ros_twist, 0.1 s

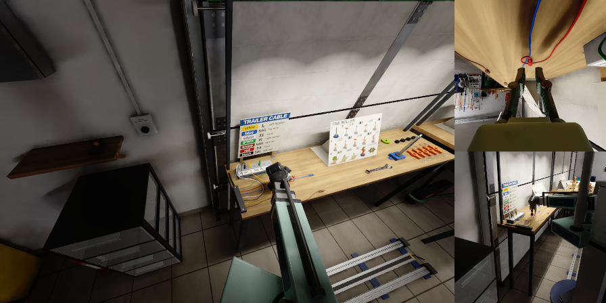R 663 47 55, 54 -42 -73, 61 79 0, 19. Base. Camera 31 199 807, 66 25 -71, 35 -93 0

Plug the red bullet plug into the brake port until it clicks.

twist: {linear: {x: 0.076, y: -0.058, z: -0.019}, angular: {x: 0.00, y: 0.00, z: 0.00}}
gripper: {position: 0.019}
cmd_vel: {linear: {x: 0.000, y: 0.000}, angular: {z: 0.00}}
